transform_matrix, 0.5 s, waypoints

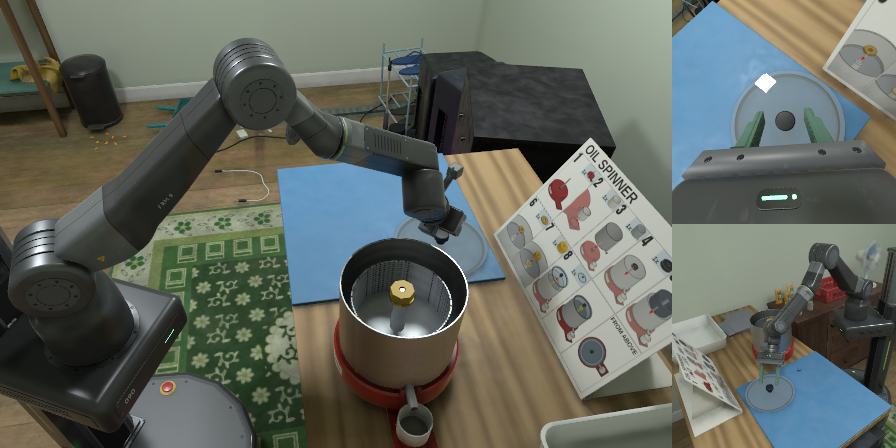R 626 478 907, 19 57 -80, 95 -32 0, 56. Base. Camera 649 -356 1688, -22 68 -70, 95 31 -1
matrix: 0.256 0.949 0.187 0.626 0.759 -0.317 0.569 0.478 0.599 -0.003 -0.801 0.907; gripper: 0.056
base: 0.000 0.000 0.000

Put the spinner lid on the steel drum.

matrix: 0.255 0.949 0.189 0.627 0.758 -0.317 0.570 0.479 0.600 -0.002 -0.800 0.874
